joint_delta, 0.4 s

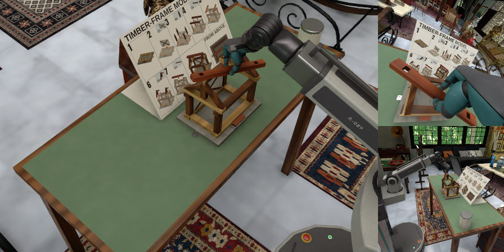R joints 9 113 54 -10 -81 32, 636 -109 283, 3 15 -99, 77 -64 -8, 4, tips 15 30 121, 16 63 122, 7 33 70, -8 28 65, -17 31 57. Torso joints 697. Base. Camera 333 817 1188, 27 -57 -78, -90 -43 0

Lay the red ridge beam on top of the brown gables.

R555489527575551276496t501512496i502488497m500500500r500500499l501500501 B500500500
